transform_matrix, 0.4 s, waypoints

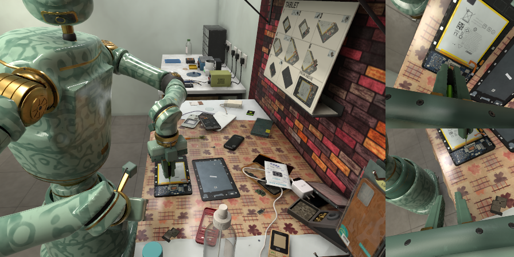R 361 -287 71, 0 68 -74, 100 0 0, 20. L 425 -122 58, 1 1 -100, 88 48 1, 10. Base. Camera 552 -714 553, -8 87 -48, 100 10 1
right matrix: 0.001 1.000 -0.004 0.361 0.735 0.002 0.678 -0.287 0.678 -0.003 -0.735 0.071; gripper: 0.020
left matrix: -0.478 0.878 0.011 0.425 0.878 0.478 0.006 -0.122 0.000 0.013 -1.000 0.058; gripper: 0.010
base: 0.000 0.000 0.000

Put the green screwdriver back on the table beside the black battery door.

right matrix: -0.001 1.000 -0.005 0.360 0.739 0.004 0.674 -0.287 0.674 -0.003 -0.739 0.071
left matrix: 0.144 0.990 0.010 0.425 0.990 -0.144 0.011 -0.122 0.012 0.008 -1.000 0.050; gripper: 0.001
base: 0.000 0.000 -0.001
